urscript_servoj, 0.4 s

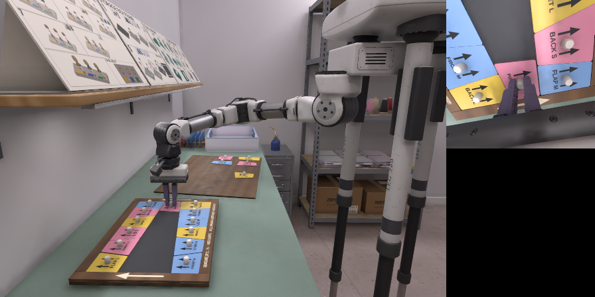R joints 47 85 -96 101 83 -85 -35, 746 31 31, 0 0 -100, 100 -1 0, 12. Torso joints 645. Base. Camera 554 872 410, 3 -97 -23, -100 -3 -1
servoj([0.8256, 1.4796, -1.6769, 1.7676, 1.4572, -1.4868, -0.6137])
rq_move(228)
set_torso([0.645])
set_base([0.000, 0.000, 0.0000])

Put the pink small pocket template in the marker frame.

servoj([0.8278, 1.4793, -1.6768, 1.7678, 1.4563, -1.4869, -0.6161])
rq_move(196)
